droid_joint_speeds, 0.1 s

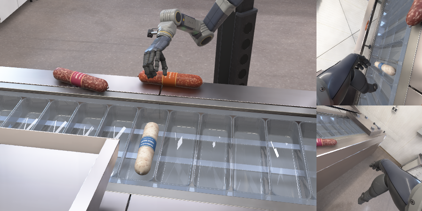R joints 80 82 -61 122 67 -93 61, 429 -319 1147, 9 13 -99, 91 -42 2, 96, tips 15 -12 123, 21 106 124, 4 106 125, -13 107 122, -28 104 102. L joints -47 37 52 100 -51 -62 -16, 571 267 1023, 16 53 -83, -96 -12 -27, 62, tips 15 -9 124, 21 -85 126, 4 -85 126, -13 -86 122, -27 -88 109. Torso joints 636. Camera 1351 1362 1811, -48 -67 -57, -81 59 -1

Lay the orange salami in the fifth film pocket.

[-0.01, 0.00, 0.00, 0.00, 0.00, 0.00, 0.01, 0.00, 0.000, 0.000, 0.000, 0.000, 0.000, 0.000, 0.000, 0.000, 0.000, 0.000, 0.000, 0.000, 0.000, 0.000, 0.000, -0.59, -0.09, -0.05, 0.05, -0.92, -0.51, 1.17, 0.36, 0.000, 0.000, 0.000, 0.000, 0.000, 0.000, 0.000, 0.000, 0.000, 0.000, 0.000, 0.000, 0.000, 0.000, 0.000, 0.000]
